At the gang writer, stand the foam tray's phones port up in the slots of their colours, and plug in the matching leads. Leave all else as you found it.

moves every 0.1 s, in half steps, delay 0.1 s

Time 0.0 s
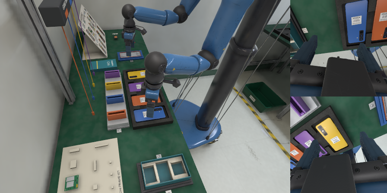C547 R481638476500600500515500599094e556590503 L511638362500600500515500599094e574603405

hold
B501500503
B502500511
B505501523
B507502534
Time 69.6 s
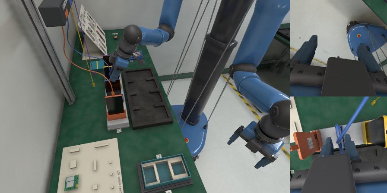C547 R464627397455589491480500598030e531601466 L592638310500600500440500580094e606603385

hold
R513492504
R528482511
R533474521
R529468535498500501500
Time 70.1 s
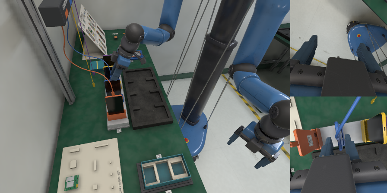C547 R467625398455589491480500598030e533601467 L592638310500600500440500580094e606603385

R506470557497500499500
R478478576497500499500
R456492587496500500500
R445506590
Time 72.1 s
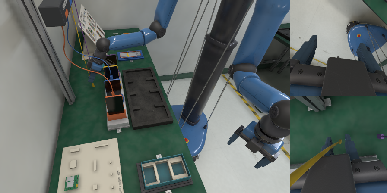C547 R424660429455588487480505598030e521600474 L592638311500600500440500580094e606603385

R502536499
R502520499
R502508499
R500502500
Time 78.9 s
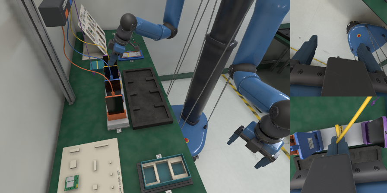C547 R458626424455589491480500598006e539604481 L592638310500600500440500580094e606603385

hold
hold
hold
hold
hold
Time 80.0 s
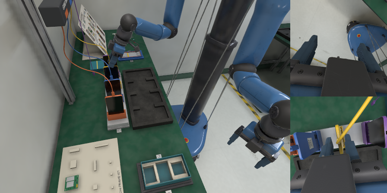C547 R458627424455589491480500598030e539604481 L592638311500600500440500580094e606603385

R528482511
R533474521
R529468535497500499500
R506472557
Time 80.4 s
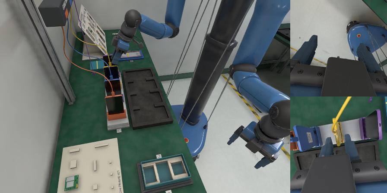C547 R463623427455589490480500598030e541604483 L592638310500600500440500580094e606603385

R479480578497500499500
R457494589496500500500
R444504589
R437516583498502501500
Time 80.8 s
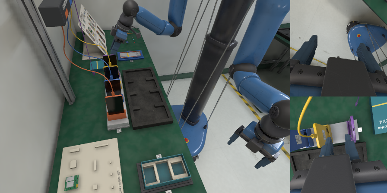C547 R458619445455589487479504598030e546604487 L592638311500600500440500580094e606603385

R429526572498502501500
R422536550498500501500
R420542527
R419544507
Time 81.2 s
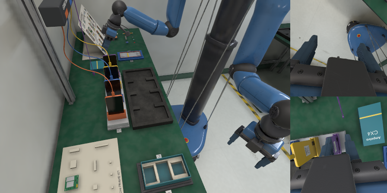C547 R442626458455588486479506598030e541604485 L592638311500600500440500580094e606603385

R420544493
R428544487
R439548486
R454554489
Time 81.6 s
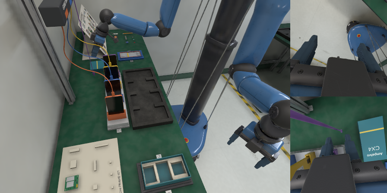C547 R426636457455588486479505598030e529603482 L592638310500600500440500580094e606603385

R467562492
R479568495
R488572495
R496576496
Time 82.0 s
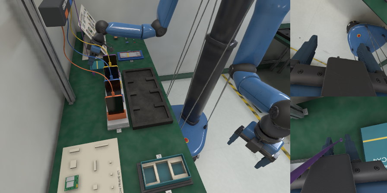C547 R419650456455588486480505598030e524602481 L592638311500600500440500580094e606603385

R498574496
R499564498
R500552500
R502536499
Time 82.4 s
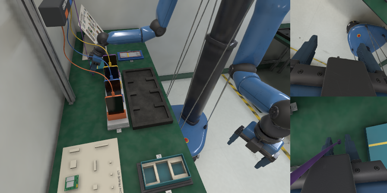C547 R418665456455588486480505598030e522601481 L592638310500600500440500580094e606603385

R502522499
hold
R500502500
hold
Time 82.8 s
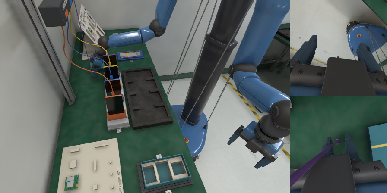C547 R418670456455588486480505598030e521601481 L592638311500600500440500580094e606603385

hold
R501500502500500500471
hold
hold
hold
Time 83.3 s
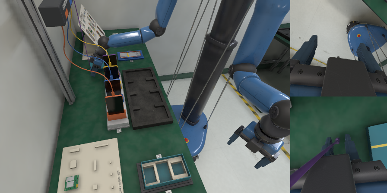C547 R418670456455588486479505598023e521601481 L592638311500600500440500580094e606603385

hold
hold
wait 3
R500482500
R500464500
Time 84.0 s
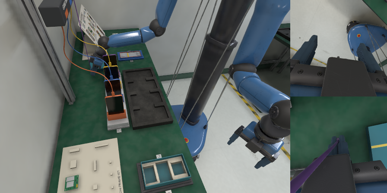C547 R418670456455588486480505598006e521601481 L592638311500600500440500580094e606603385

R502444499
R502426499
R504416498
R510412497
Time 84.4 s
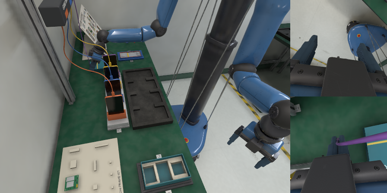C547 R419658456455588486480505598006e523602481 L592638311500600500440500580094e606603385

R522412495502500499500
R535416494
R548422489502500499500
R558428486504500500500
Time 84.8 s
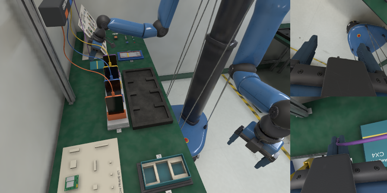C547 R423638455455588487480504598006e526602481 L592638311500600500440500580094e606603385

R567438486
R574450487502500499500
R578468490502500499500
R577484493504500498500
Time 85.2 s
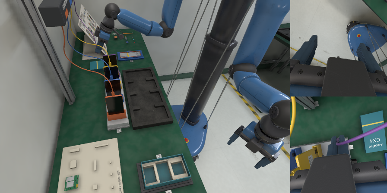C547 R438624452454588489480502598006e535604482 L592638310500600500440500580094e606603385

R563498495
R544506498502500499500
R522506500
hold
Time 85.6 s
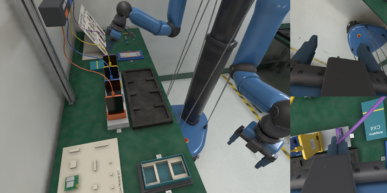C547 R452623451455589491480500598006e545604486 L592638311500600500440500580094e606603385

hold
hold
hold
hold
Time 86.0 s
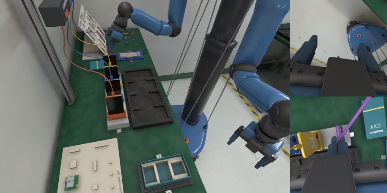C547 R453623451455589491480500598006e545604486 L592638310500600500440500580094e606603385

hold
hold
R500504500
R500508500
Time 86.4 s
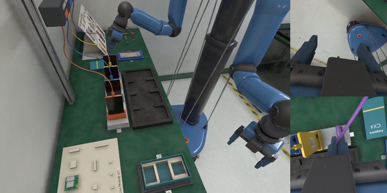C547 R453623451455589491480500598006e545604486 L592638311500600500440500580094e606603385

R500510500
R502508499
R502508499
R500508500
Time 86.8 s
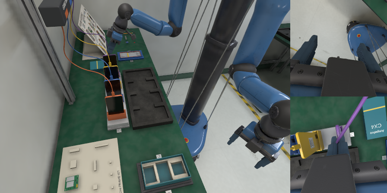C547 R453625451455589491480500598006e546604486 L592638311500600500440500580094e606603385

R501512502
R501518502501500497500
R500522500
R500526500
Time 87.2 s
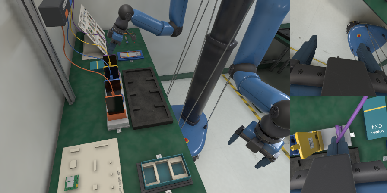C547 R453626451454588490480500598006e547604487 L592638311500600500440500580094e606603385

hold
hold
R499518503
hold
R501516502
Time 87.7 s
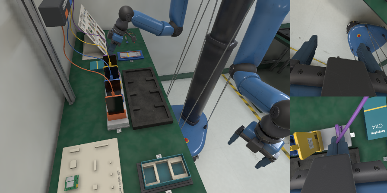C547 R453627451454588490480500598006e547604487 L592638311500600500440500580094e606603385

R501510502
R501502502501500497500
R500498500
R500496500
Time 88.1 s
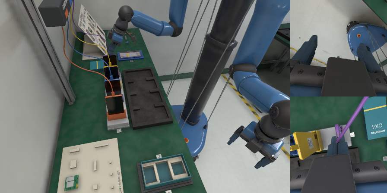C547 R453627451455589491480500598006e547604487 L592638310500600500440500580094e606603385

hold
hold
R500496500
hold
